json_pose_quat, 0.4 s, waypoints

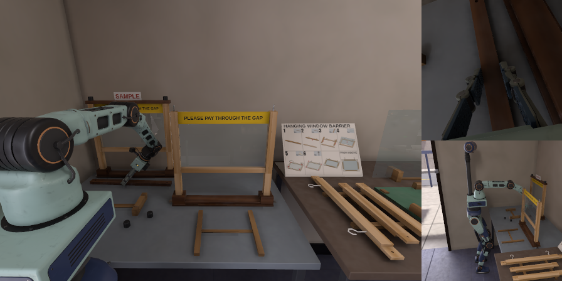R 676 144 25, 3 65 -76, 100 -4 0, 33. Base. Camera -335 -364 582, 95 2 -30, 2 -100 -1
{"arm": {"position": [0.676, 0.144, 0.025], "rotation": [0.238, -0.677, -0.651, -0.249], "gripper": 0.033}, "base": [0.000, 0.000, 0.000]}

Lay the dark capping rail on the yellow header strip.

{"arm": {"position": [0.675, 0.143, 0.044], "rotation": [0.237, -0.677, -0.651, -0.249], "gripper": 0.000}}
